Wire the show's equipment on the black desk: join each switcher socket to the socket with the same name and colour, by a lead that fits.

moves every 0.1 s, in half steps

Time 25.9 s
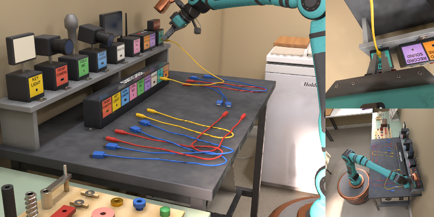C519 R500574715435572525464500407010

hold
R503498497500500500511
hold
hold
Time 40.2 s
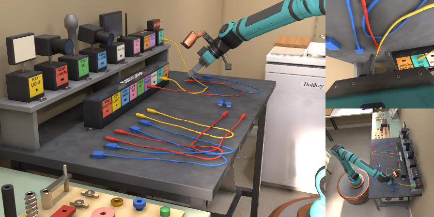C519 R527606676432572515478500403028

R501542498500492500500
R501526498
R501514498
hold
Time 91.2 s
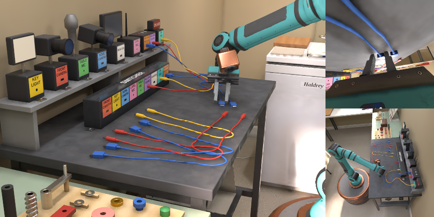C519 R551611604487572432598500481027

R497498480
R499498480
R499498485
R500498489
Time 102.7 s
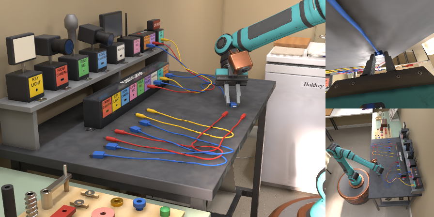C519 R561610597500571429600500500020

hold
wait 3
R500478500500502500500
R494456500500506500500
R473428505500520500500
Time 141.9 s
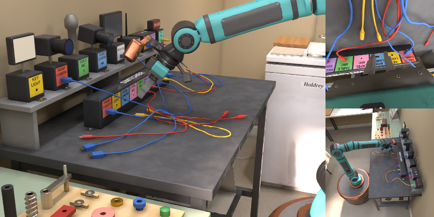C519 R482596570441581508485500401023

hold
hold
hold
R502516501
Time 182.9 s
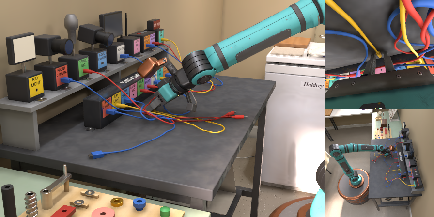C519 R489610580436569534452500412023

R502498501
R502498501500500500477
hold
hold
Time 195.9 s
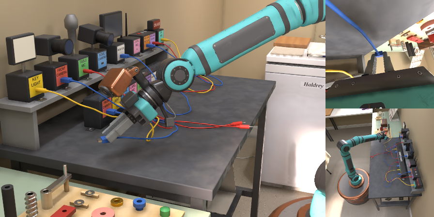C519 R467597492427561469539500408020

R569408534500524500500
R573416561500532500500
R578426590500538500500
R579432610500542500500
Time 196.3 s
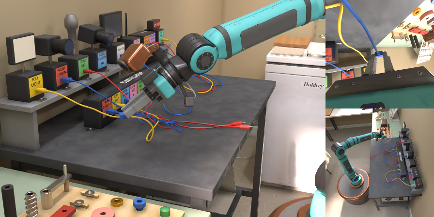C519 R478584502423561481523499403020

R577438620502544501500
R575442628502544501500
R561448635502542501500
R543456644500542500500
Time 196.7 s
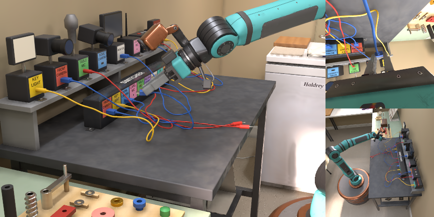C519 R489575521421561499501500400020

R520466650500538500500
R497476652500534500500
R480484654500530500500
R467488654503528499500
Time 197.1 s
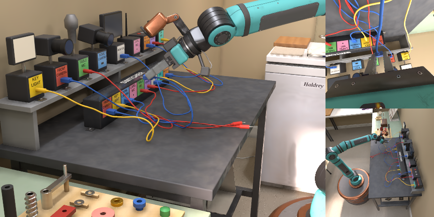C519 R489571545422561513482499402020

R461490652503528499500
R458492651502526501500
R451496644500524500500
R442498634501520503500
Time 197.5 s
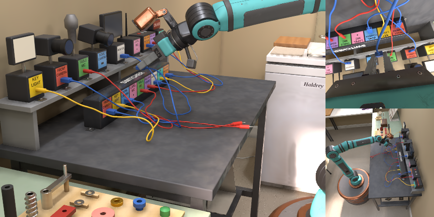C519 R482570569424561524469499405020

R429504619502514501500
R418508602502510501500
R413510587
R414512573501504503500
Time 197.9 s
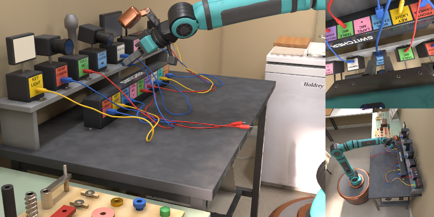C519 R469572585426561529464500407020

R422510555
R437508539
R460504522
R481500512
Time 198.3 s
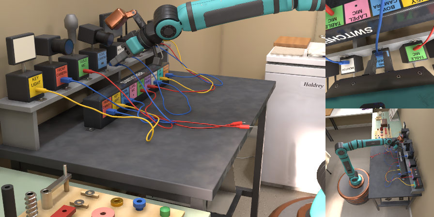C519 R459573591426560529463500407020

hold
hold
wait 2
R498498499
R493498502
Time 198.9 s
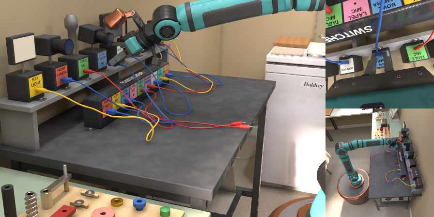C519 R459573591425560529463500407020

R490498503
R489498502
R490496503
R490498505
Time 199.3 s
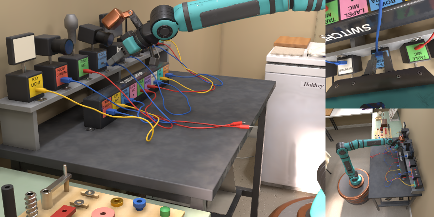C519 R457573592425560529463500407020

R490498505
R489498507
R490498505
R490496505
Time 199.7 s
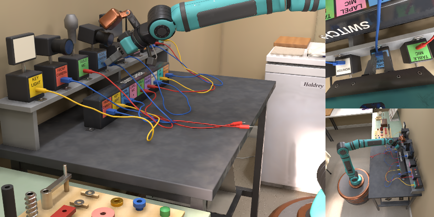C519 R455574593426560529463500407020

R490496505
R490496505
R490498505499498502500
R488498504
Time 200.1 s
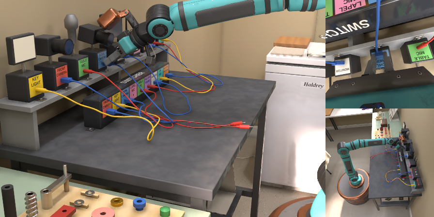C519 R454574593426561529463500407020

R487498506
R485498505
R485500507
R483500506
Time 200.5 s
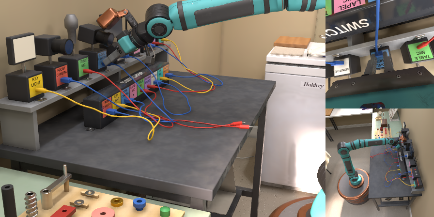C519 R453574593426561529464500407020

hold
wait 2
R497498501
R503496499
R504496500
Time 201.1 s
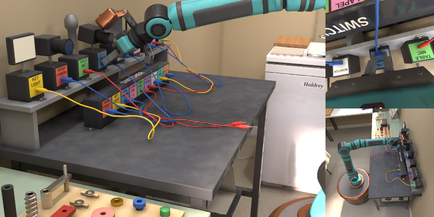C519 R453574593426561529464500407020

hold
hold
R503496499
hold
R503496499500500500510
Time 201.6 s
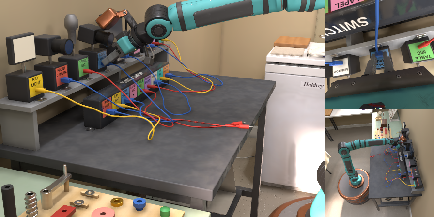C519 R453574593426560529464500407020

hold
hold
hold
R509490499500498500500
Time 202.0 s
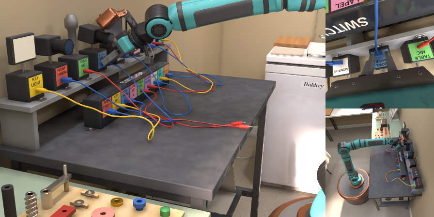C519 R453573593426560529464500407030

R517472494500496500500
R537450486500490500500
R556430474501478498500
R573434465500466496494
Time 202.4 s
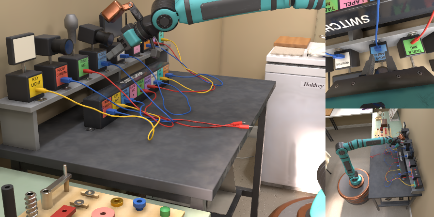C519 R458566591424561524470500405029

R579452459498452493500
R578474456498444493500
R574492455498438493500
R572506454498432493500
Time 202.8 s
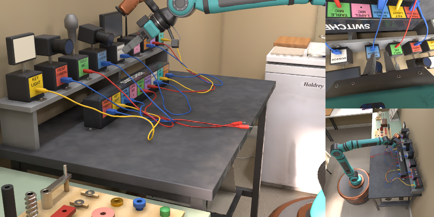C519 R470562584423564501499501400024

R575516453499428491500
R578520450501422492500
R583524447502418490500
R588528447503416491500
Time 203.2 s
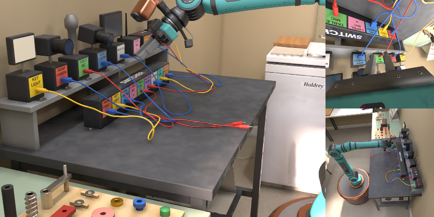C519 R482566576432568471540501408024

R591528450503416491500
R593528451505416491500
R594528453506416489500
R596530454508416490500
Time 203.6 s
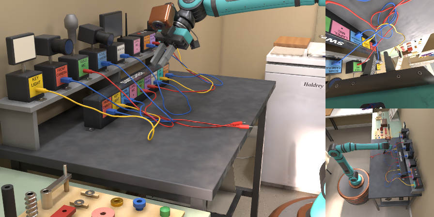C519 R497570568454572447576501435024

R597530457510416491500
R596530459509416493500
R597530461511414493500
R597530463510414495500
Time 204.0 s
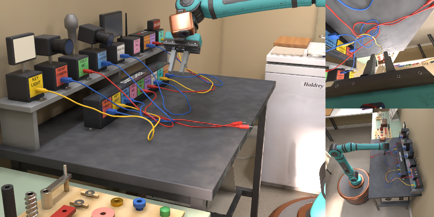C519 R511575561483576437597502476024

R596530465512416496500
R596530465512416496500
R595530467511416498500
R595530469511416500500
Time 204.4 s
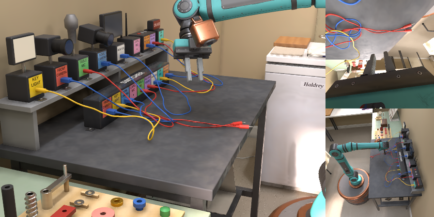C519 R526580556512580441598502521024

R592530470512416502500
R591530472512416502500
R591530472512416502500
R590530475511416504500
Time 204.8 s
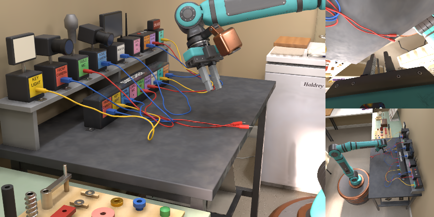C519 R540585551533584456578501563024

R588528475511416506500
R586528474508418507500
R582530475507420509500
R578536478505424508500
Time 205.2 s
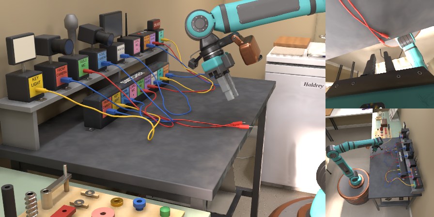C519 R554590546544587478543501590024

R564542481504436508500
R543550488503456503500
R524544494
R510530497
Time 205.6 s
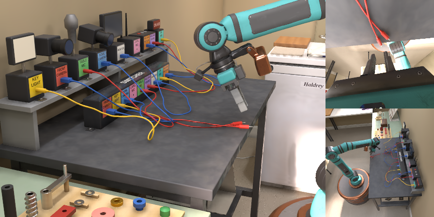C519 R560598544546588491519500598024

R504512500500498500500
hold
hold
hold
R504516501499496497497
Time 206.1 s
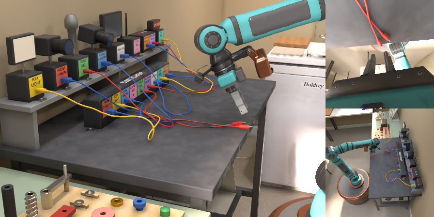C519 R561598544546588491519500598024

R505532504498492493500
R505548504497490490500
R505554504499492491500
R504550501498494493500
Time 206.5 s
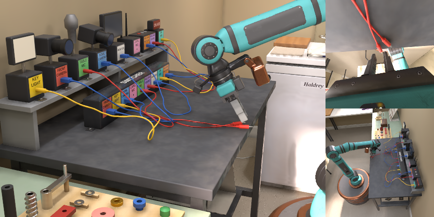C519 R561606545551586492514500599021

R504544501
R504528501500498496500
hold
R502502501
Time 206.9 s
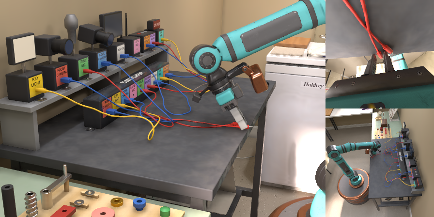C519 R561611545553585493513500599021

hold
R502498501499500502479
hold
R502498501
